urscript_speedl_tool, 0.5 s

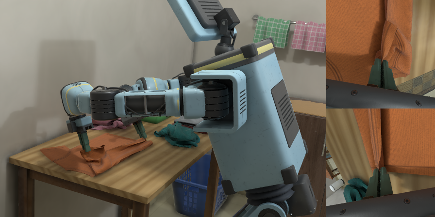R -36 627 1837, 48 85 -22, -77 53 36, 3. L -244 605 1575, 32 94 -14, 63 -32 -70, 4. Base. Camera 1461, 2 26 97, 100 -8 0

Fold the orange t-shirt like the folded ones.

speedl(in_tool([0.002, 0.012, 0.012, 0.08, -0.01, 0.01]), a=5) # right
rq_move(252) # right
speedl(in_tool([-0.010, -0.023, 0.044, -0.04, 0.03, 0.14]), a=5) # left
rq_move(254) # left
set_base([0.000, 0.000, 0.000])
